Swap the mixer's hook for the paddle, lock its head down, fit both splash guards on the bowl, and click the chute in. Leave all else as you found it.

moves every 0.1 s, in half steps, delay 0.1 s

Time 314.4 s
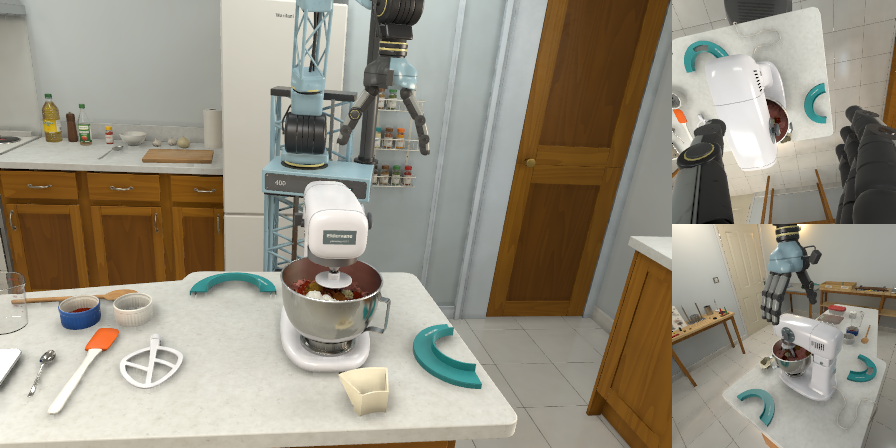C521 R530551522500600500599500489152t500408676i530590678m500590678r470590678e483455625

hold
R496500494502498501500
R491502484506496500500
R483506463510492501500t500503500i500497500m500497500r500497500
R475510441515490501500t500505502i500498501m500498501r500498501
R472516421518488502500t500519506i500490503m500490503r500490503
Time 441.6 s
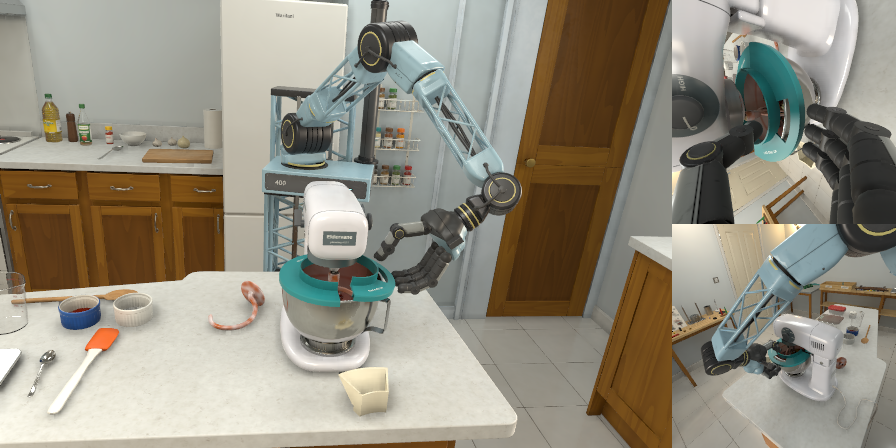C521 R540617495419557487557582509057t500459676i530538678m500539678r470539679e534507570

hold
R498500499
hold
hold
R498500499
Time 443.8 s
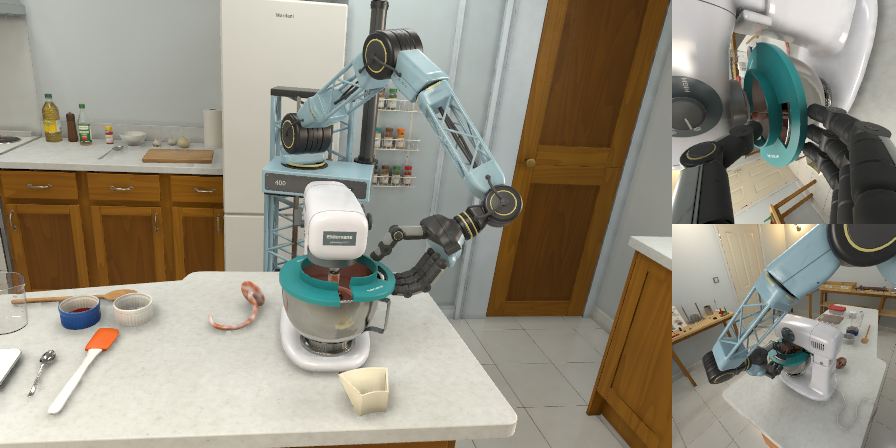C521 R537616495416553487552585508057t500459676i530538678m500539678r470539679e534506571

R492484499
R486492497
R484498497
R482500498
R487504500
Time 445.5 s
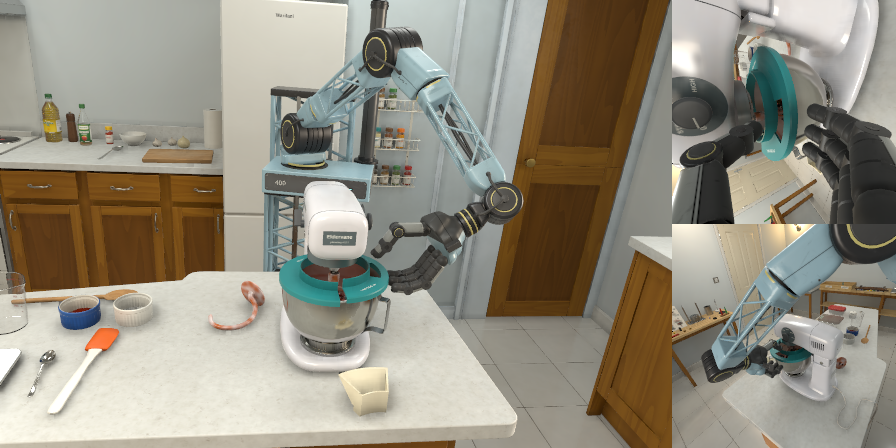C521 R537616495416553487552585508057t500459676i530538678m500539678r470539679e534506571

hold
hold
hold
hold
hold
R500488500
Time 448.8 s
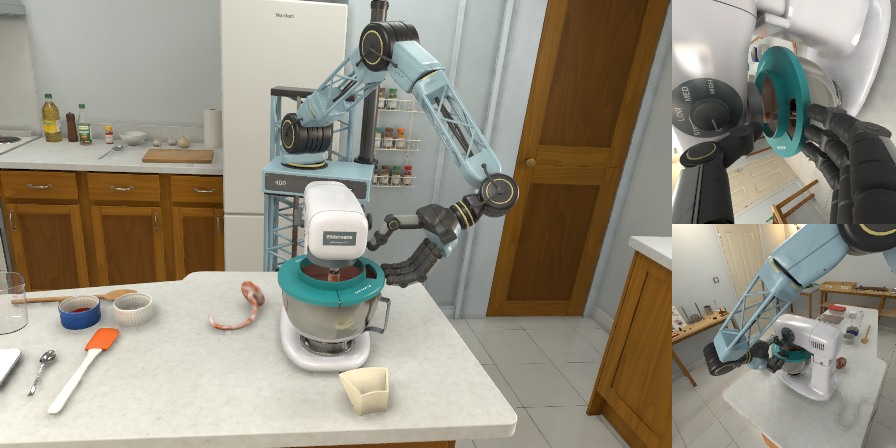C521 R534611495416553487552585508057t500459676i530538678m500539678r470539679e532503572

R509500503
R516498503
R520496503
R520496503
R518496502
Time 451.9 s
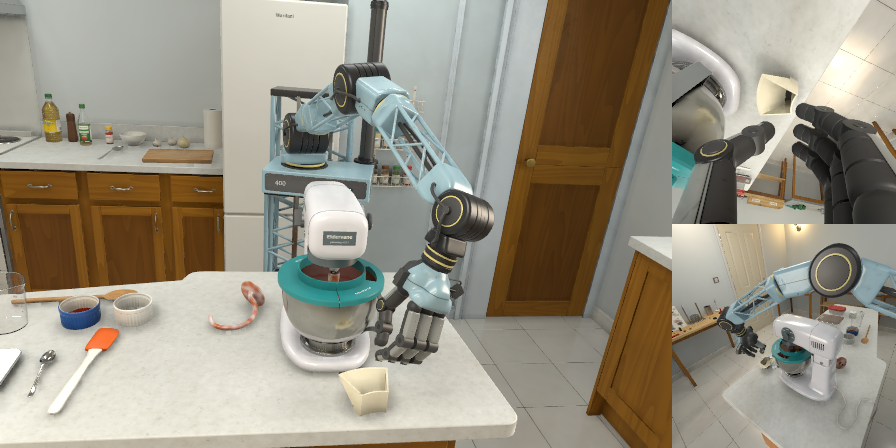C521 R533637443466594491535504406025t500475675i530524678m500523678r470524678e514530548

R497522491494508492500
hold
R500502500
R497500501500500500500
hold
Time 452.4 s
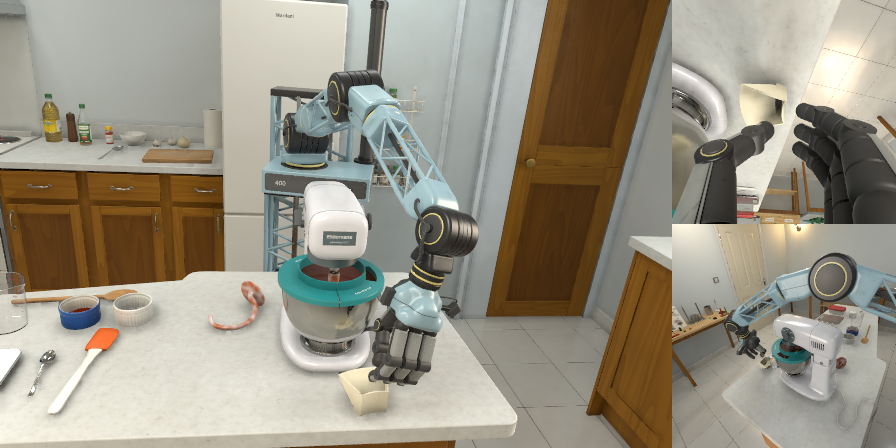C521 R533642441470595490529500404026t500475676i530524678m500524678r470524679e512531547

hold
hold
R502500501
hold
R502500501
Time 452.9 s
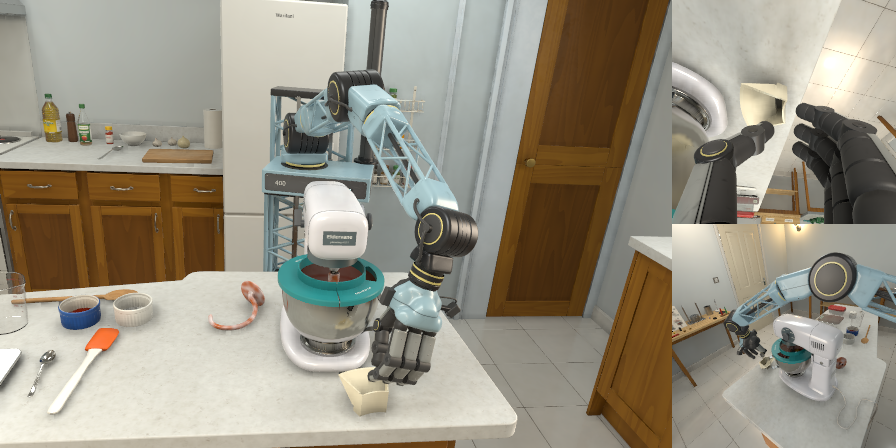C521 R533642441470595491529500404026t500475676i530524678m500524678r470524679e512531547

hold
hold
R496506501m500499500r500499500
R494516500t500504499i500498500m500497499r500497499
R494528500t500501500i500499500m500498500
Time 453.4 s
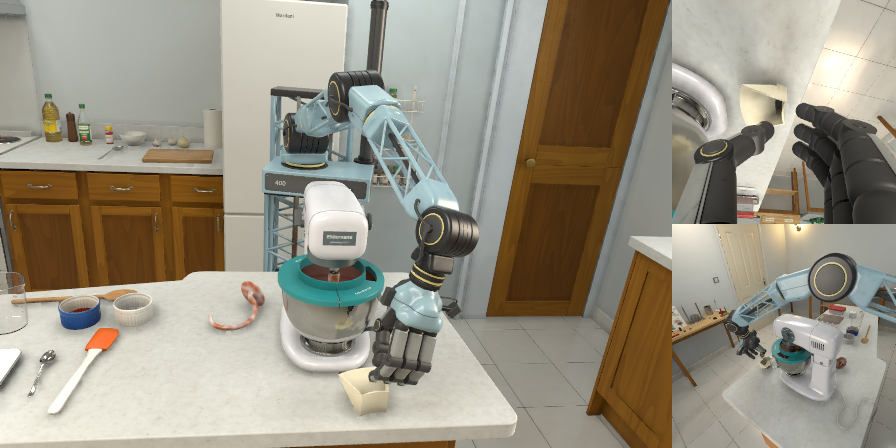C521 R533643441470595491529500404025t500475676i530524678m500523678r470524678e512532546

R494534498t500502500e493520489
R494536500t500506498i500497499m500497499r500496499
R490534499t500499500i500500501m500499500r500501500
R492530499t500504499i500497499m500497499r500498500
R492524497t500499501i500500501m500500501r500500501
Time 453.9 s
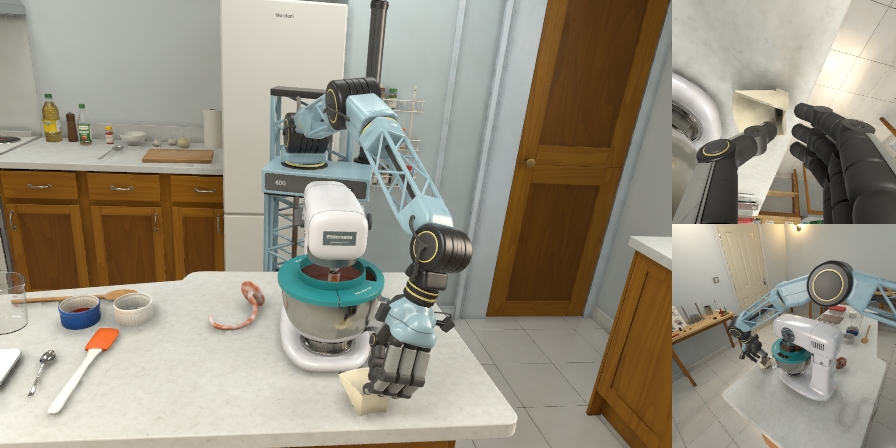C521 R531651441470595491529500404019t500478675i530522678m500521678r470521677e511537544

R492522497t500501500i500498499m500499500r500499500
R492522497t500498501i500499500m500501500r500501500
R494518498i500499500
R496512499
hold
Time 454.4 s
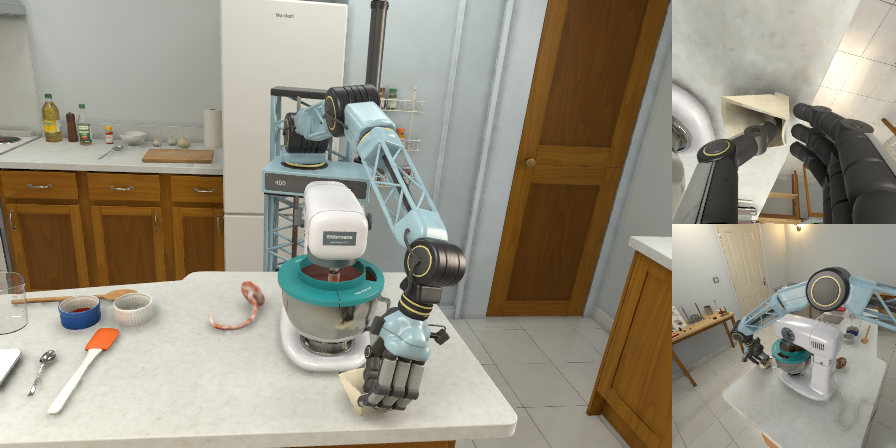C521 R529657440470595491529500404019t500478675i530520678m500520678r470521678e511540543

hold
Rt500501500i500499500m500499500r500499500
Rt500504500i500495500m500496500r500496500
hold
Rt500504500i500495500m500496500r500496500
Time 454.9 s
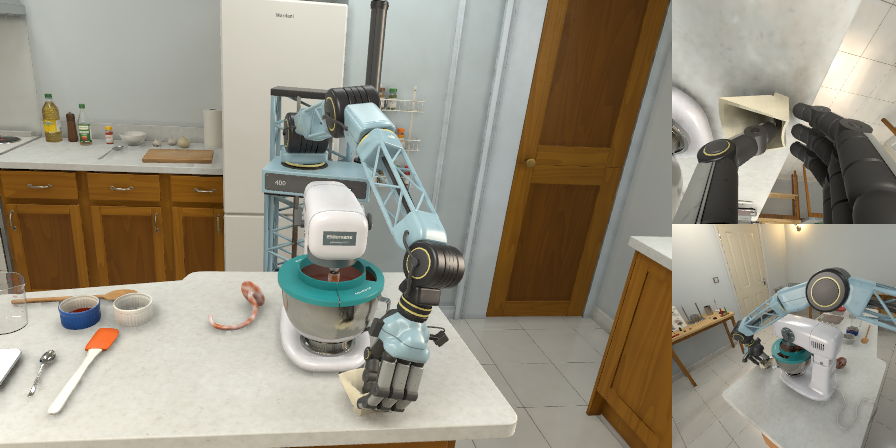C521 R529657440470595491529500404016t500479676i530518678m500519678r470519678e511540543

Rt500504500i500495500m500496500r500496500
Rt500504500i500495500m500496500r500496500
Rt500504500i500495500m500496500r500496500
Rt500504500i500495500m500496500r500496500
Rt500504500i500495500m500496500r500496500
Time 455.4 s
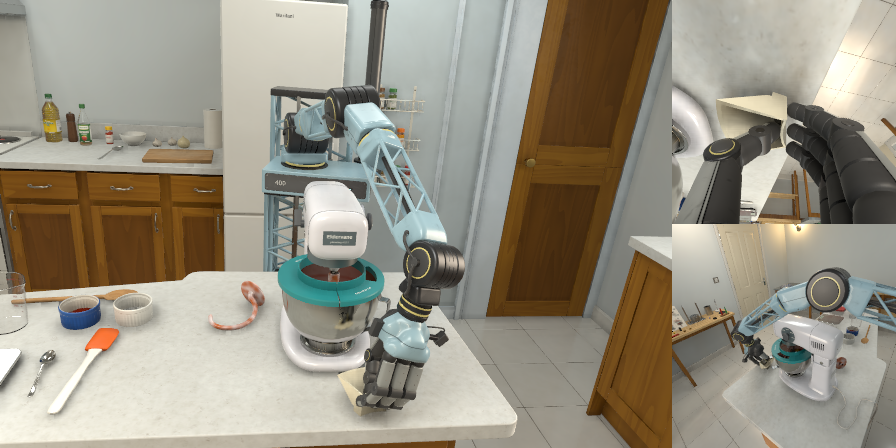C521 R529657440470595491529500404005t500485676i530511678m500513678r470513678e511540543

Rt500499500i500499500m500496500r500499500
Rm500496500
Rt500504499i500497499m500500499r500498499
Rt500510496i500494497m500498498r500495498
Rt500515494i500492497m500496498r500493498
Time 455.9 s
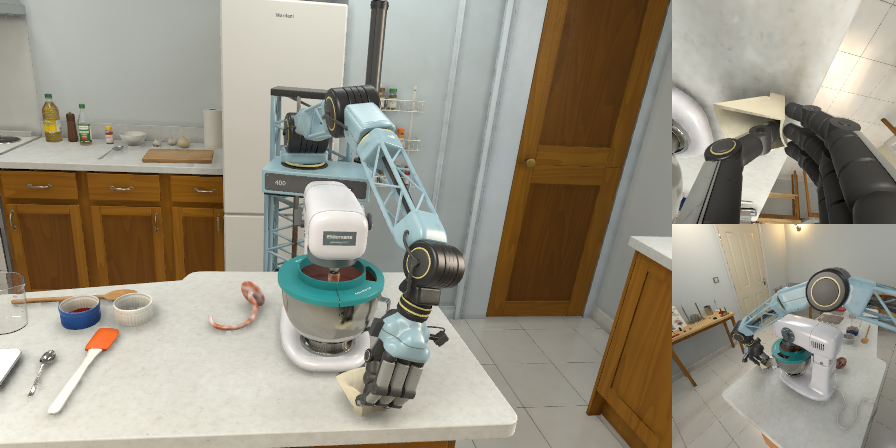C521 R529657440470595491529500404001t500485676i530509678m500509678r470512678e511540543

Rt500514494m500494498r500492497
hold
Rm500493497
Ri500493497
hold
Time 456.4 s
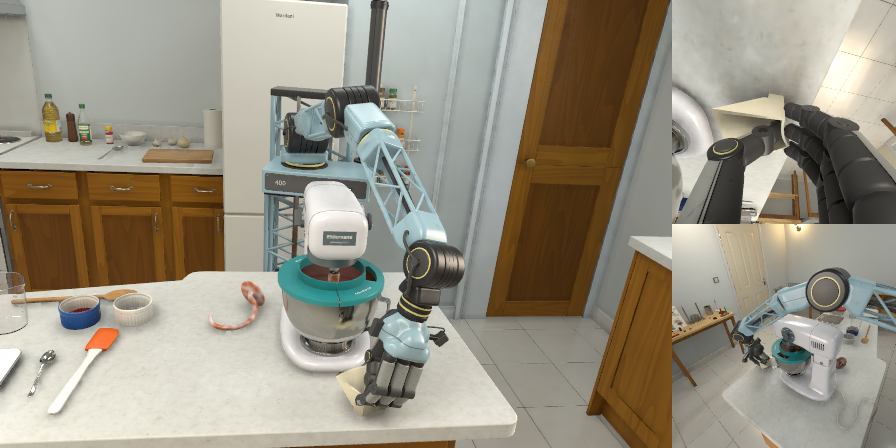C521 R529657440470595491529500404000t500488675i530507678m500509677r470511678e511540543

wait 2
R500496500
R500490500
R499480502
R501468503500502500500
R509456503500504500500
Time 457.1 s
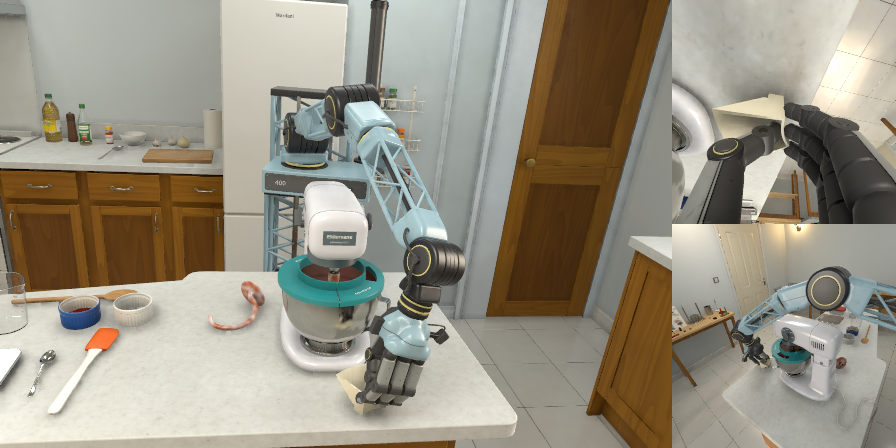C521 R529655440470595491529500404000t500488675i530507678m500509677r470511678e511537544

R523448508498506499500
R545450517496514499500
R568456529492522499500
R590476541490528499500
R601494551488532498500
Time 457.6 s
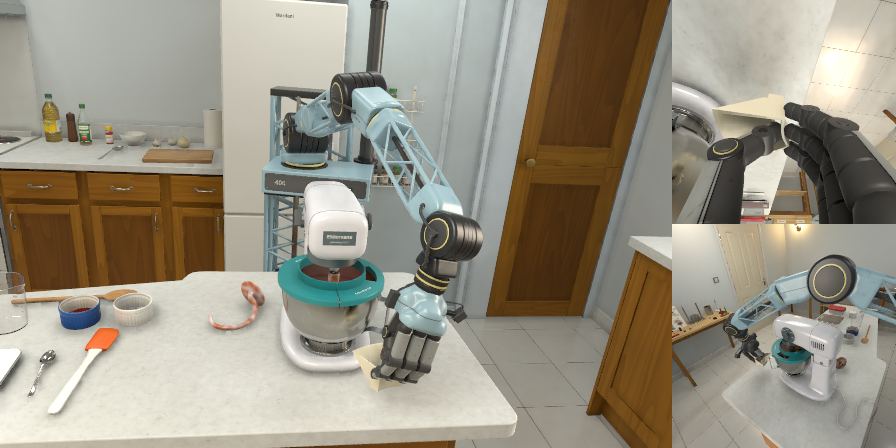C521 R540643445470595490517495402000t500488675i530507678m500509677r470511678e519530549

R600516561486536497500
R593530563486534497500
R570540551490526499500
R541544535494518498500
R516544516
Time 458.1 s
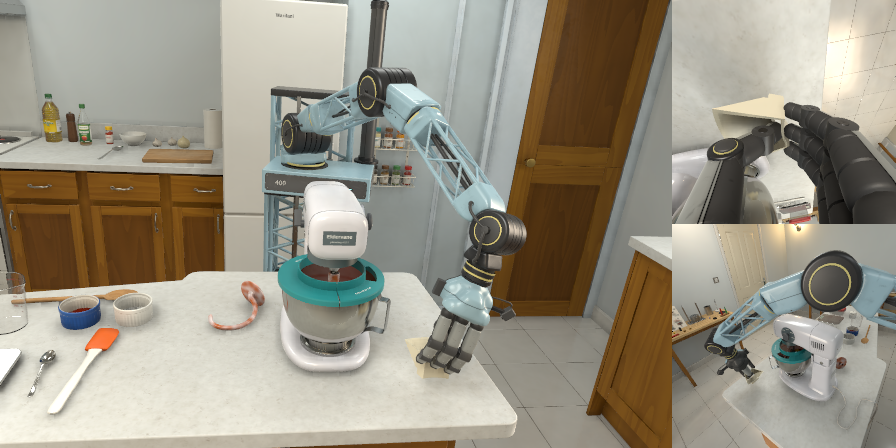C521 R563649459469594488489484402000t500488675i530507678m500509677r470511678e534530556

R506538506
R503528503
R502520501
R498512499
R498508499
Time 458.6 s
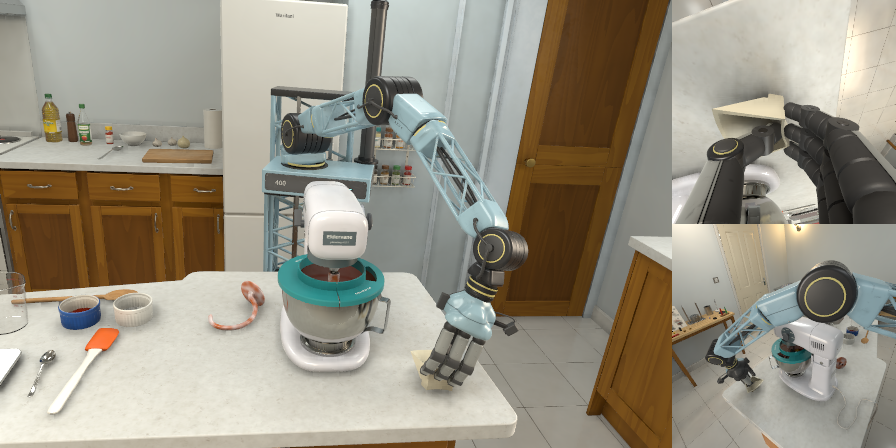C521 R565657461469594489487484402000t500488675i530507678m500509677r470511678e535534555

hold
R497502501e494500498
Re494500498
hold
Rt500508497i500495498m500495498r500494498
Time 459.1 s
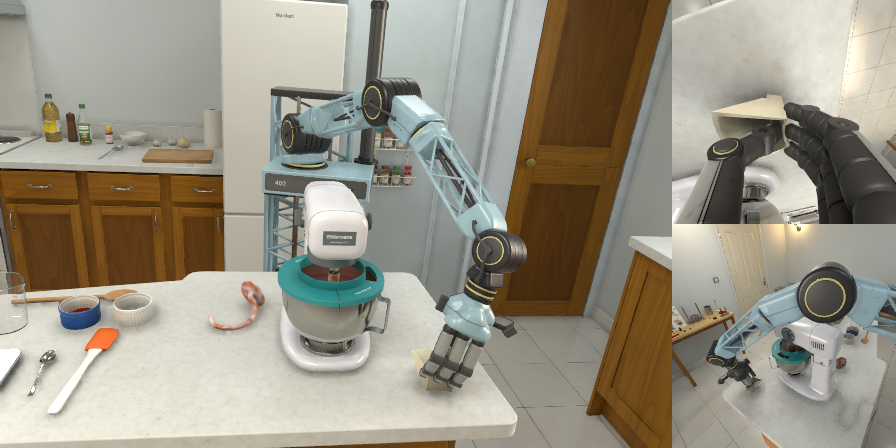C521 R565658461469594488487484402000t500488675i530507678m500510677r470511678e534534555

R498500499t500503499i500498499m500498499r500498499
Rt500499500i500501500m500501500r500501500
hold
R500500500t500499500i500501500m500501500
Rt500499500i500501500m500501500r500501500
Rt500497500i500503500m500503500r500503500
Rt500492500i500509500m500507500r500507500
Rt500489500i500513500m500510500r500510499
Ri500512500m500509500
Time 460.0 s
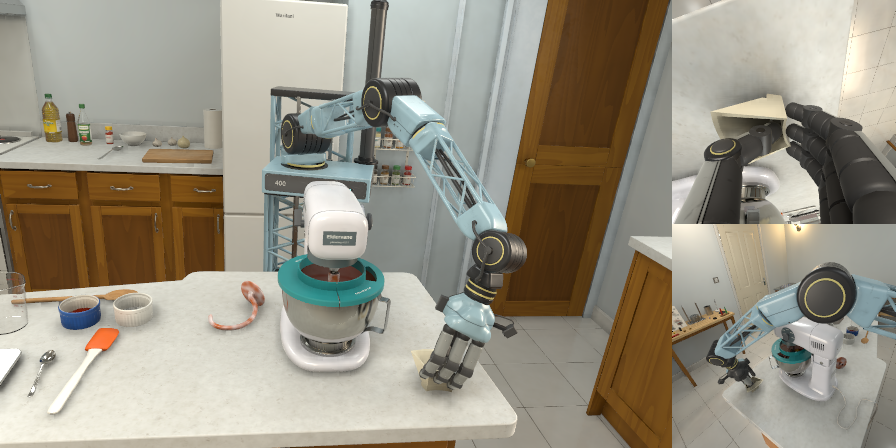C521 R564658460469594489487484402010t500482675i530514678m500516677r470517678e534534555

R500498500r500505500
R501490503
R505480504
R509466505
R513456504
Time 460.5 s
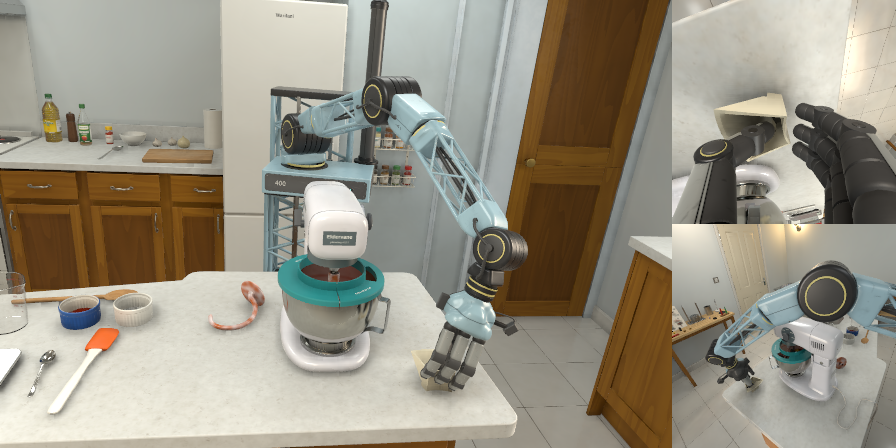C521 R565655461469594488487484402025t500475675i530523678m500523677r470524678e535532556

R515448505
R515448505
R513446504
R509444505
R503452503
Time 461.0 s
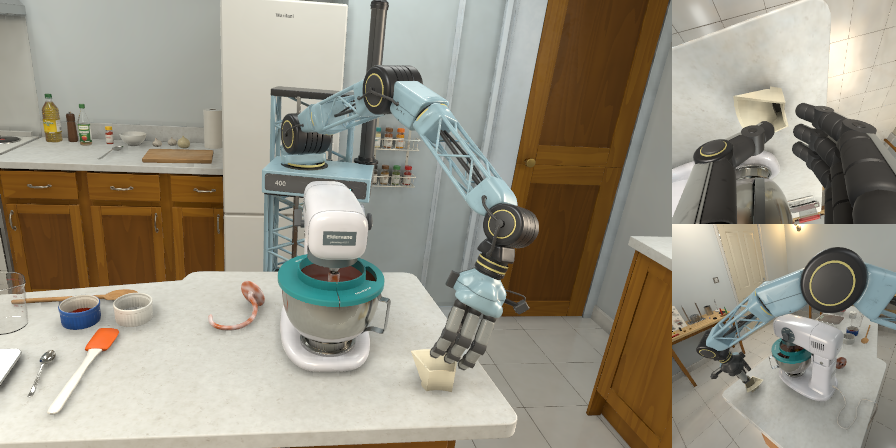C521 R569642462469594488487484402025t500475675i530523678m500523677r470524678e535525559

R500464500
R500482500
hold
R500500500
hold
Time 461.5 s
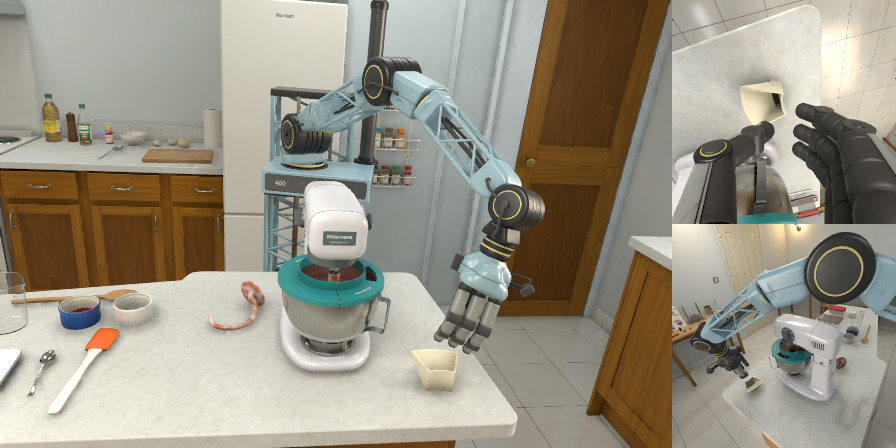C521 R569635462469594488487484402025t500475675i530523678m500523677r470524678e534523560

Rt500499501i500501500m500501501
Rt500490504i500514504m500510503r500513503
Rt500468507i500547505m500532506r500547505
Rt500448504i500576493m500553503r500576494
Rt500444497i500581477m500555497r500581478
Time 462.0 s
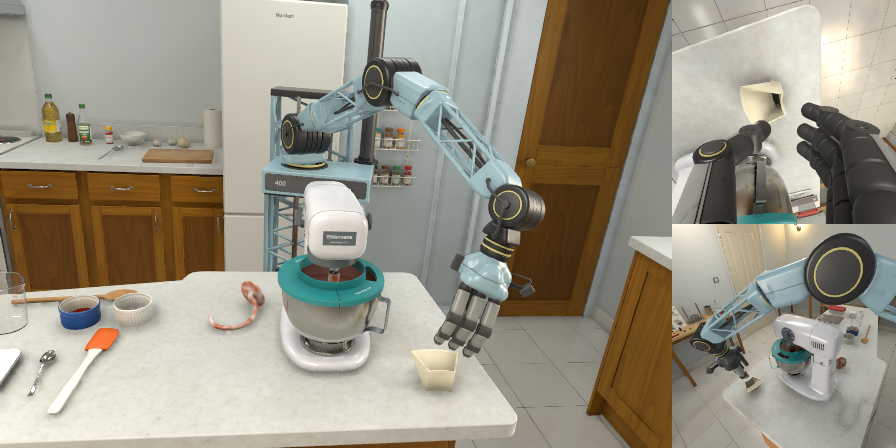C521 R569635462469594489487484402062t500458681i530552684m500543683r470552684e534523560

Ri500556475m500538494r500556474
Rt500476493i500528482
Rt500490497i500511491r500512491
Rt500495498i500505496
Rt500500499m500499499
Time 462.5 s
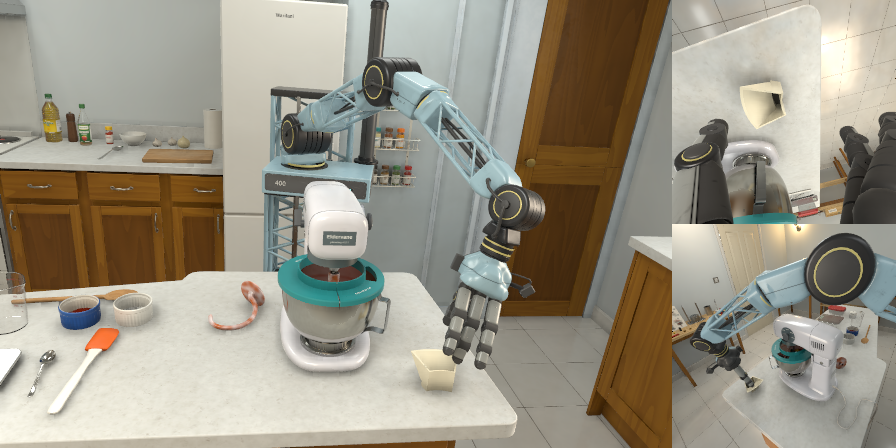C521 R569635462469594488487484402152t500409676i530623658m500590678r470624657e534523560

R497500501500492500500t500504500m500495500
R497502503503480499500t500507500m500492500
R496504507504462499500t500509500m500490500
R493504508507446498500t500511500m500490500
R493506508507434498500t500509499m500490499e456460500
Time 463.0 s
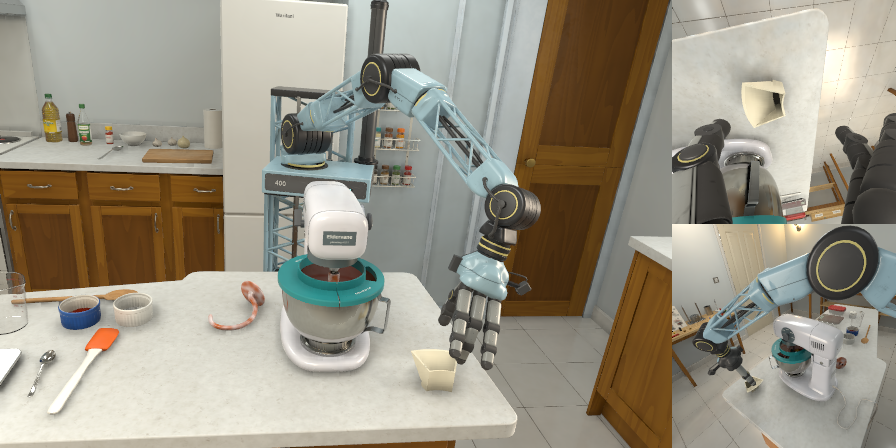C521 R569636463472595485507486401139t500417677i530625657m500579678r470625657e531518561

R491506508506428500500t500507499m500490499e450460498
R491508509506424502500t500506500m500496500
R492508510503424503500t500506500m500496500
R494508511501424504500t500498501m500496501
R492508510501424504500t500501501i500497503m500487501r500498502
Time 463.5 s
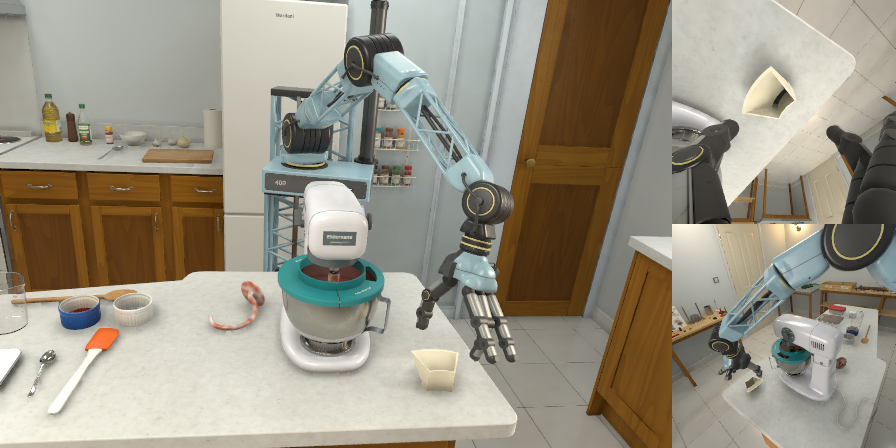C521 R567638465484595474568491427118t500427676i530625657m500569678r470625657e519508561

R491508509497426508500t500499499i500499500m500499500r500500499
R489508509495428509500t500505499i500500499
R492508510495432509500t500503499i500502498m500504499r500501499
R493508508495438509500t500504500m500502500
R494504504496454507500t500502500m500501500r500503497
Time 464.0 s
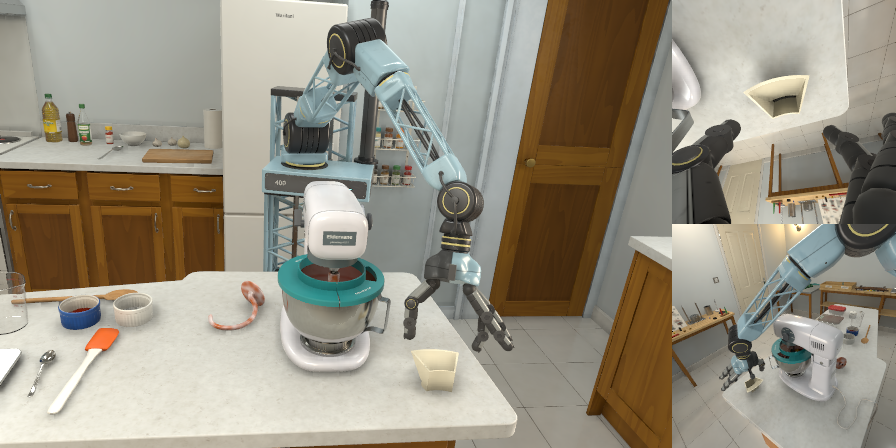C521 R566641467497593465599497485114t500429676i530625656m500566678r470621661e509503561

R497502503496472505500r500504496
R499502502499488502500r500504496
hold
hold
hold
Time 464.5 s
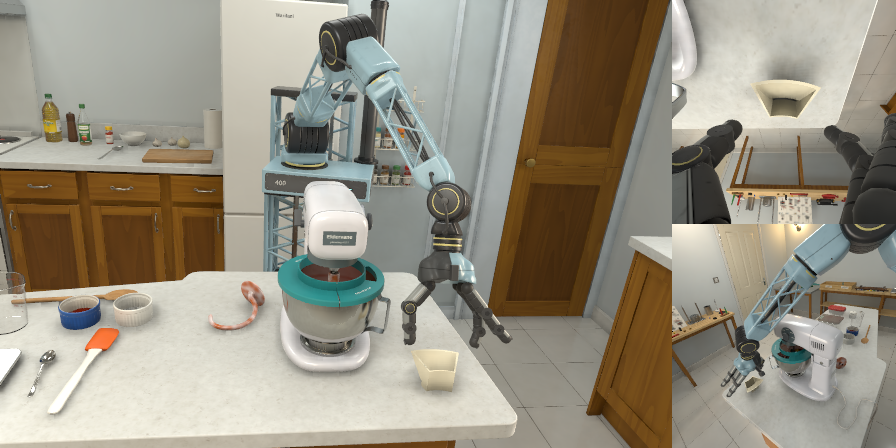C521 R565641468501593463600500503113t500430676i530625656m500567678r470621660e506502561

hold
hold
hold
hold
R499508502t500501500m500499500r500504496
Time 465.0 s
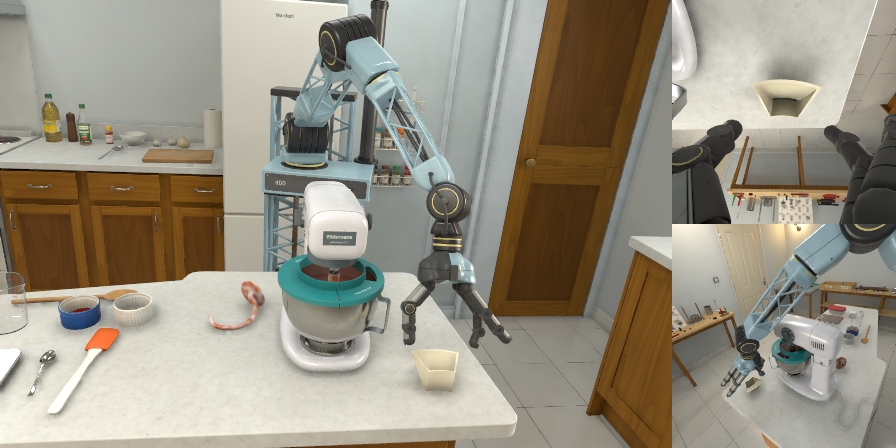C521 R565641468501593463600500503113t500430676i530625656m500567678r470621660e506502561

R500516500t500504500m500496500
R500528500t500508500m500492500
R498534499t500511500m500490500r500504496e506520489
R498538499t500510500m500495500e506522487
R500536500t500507500m500495500e510520489
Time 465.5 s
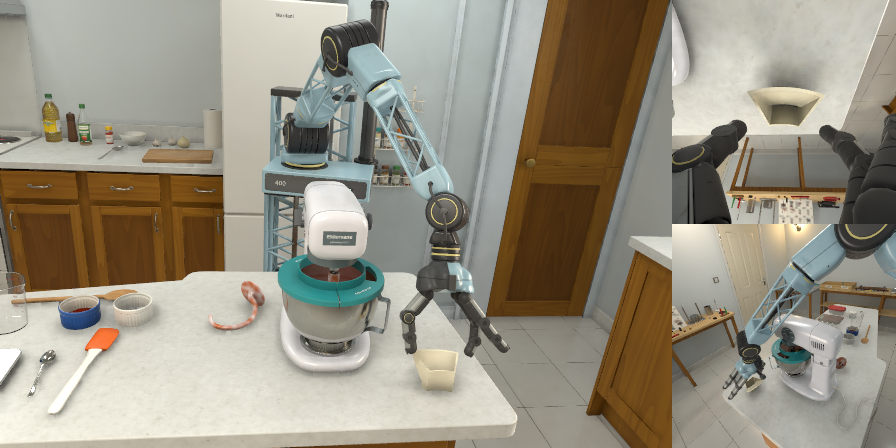C521 R565649467501593463600500503094t500440676i530625656m500558678r470620661e508507559

R502530501t500497500i500499501m500494500r500504496e511516491
R501526503t500511500i500494505m500472497r500502498e510514495
R497526501t500497500i500500501m500499500r500505496e508514494
R497524501t500501499m500503500
R500520500t500505500i500502499m500488499r500505496
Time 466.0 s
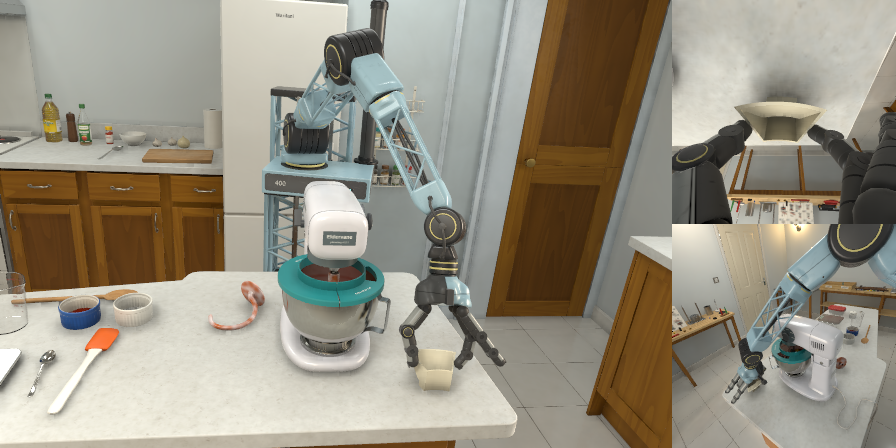C521 R565656468501593463600500503083t500442676i530623658m500549678r470621660e510511557

R500512500t500525497i500495504m500457489r500499500
Rt500540492i500493506m500439475r500495504
Rt500512499i500499500m500487498r500500499
Rt500528495i500497502m500465489r500497502
Rt500543489i500492506m500445475r500492506
